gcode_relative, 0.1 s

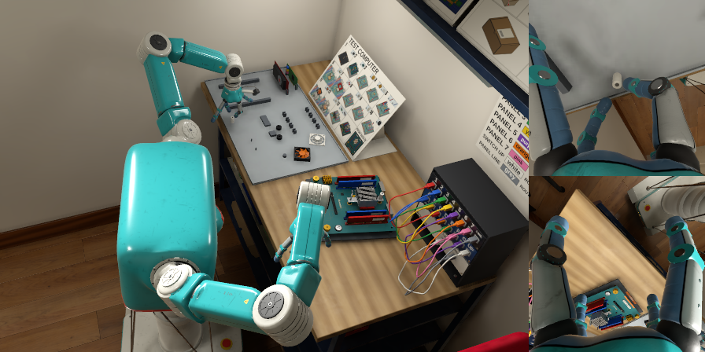R 367 -176 242, 0 -1 -100, -24 97 -1, 126, tips 0 -73 123, 72 0 123, 0 72 123, -72 0 123. L 241 601 59, 0 0 -100, 59 -81 0, 24, tips 0 19 123, 95 0 110, 0 -18 123, -96 0 109. Base. Camera 122 -891 1326, 12 67 -73, 99 -12 5

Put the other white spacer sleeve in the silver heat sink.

T2 G91 G1 X-0.5 Y0.1 Z-6.8 A0.0 B0.0 C0.0 S23.5
